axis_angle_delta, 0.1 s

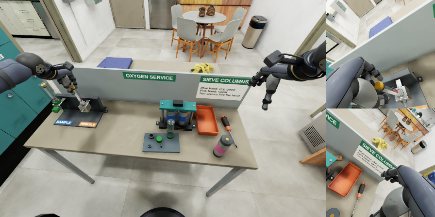R 504 -290 1202, 0 0 -100, 100 0 0, 96, tips 15 -12 123, 21 106 124, 4 106 125, -13 107 122, -28 104 102. L 611 485 1084, 0 0 -100, -98 -21 0, 17, tips 15 -24 124, 15 -70 126, 7 -43 73, -10 -41 63, -21 -39 59. Base. Camera 129 6 1514, 67 5 -74, 8 -100 0

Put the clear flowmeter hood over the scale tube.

right position: 0.0 0.0 0.0
left position: 0.0 0.0 0.0; gripper: 1.7; thumb: 0.0 0.0 0.0; index: 0.0 0.0 0.0; middle: 0.0 0.0 0.1; ring: 0.0 0.1 0.2; little: 0.0 0.0 0.0
base: 0.0 0.0 0.0
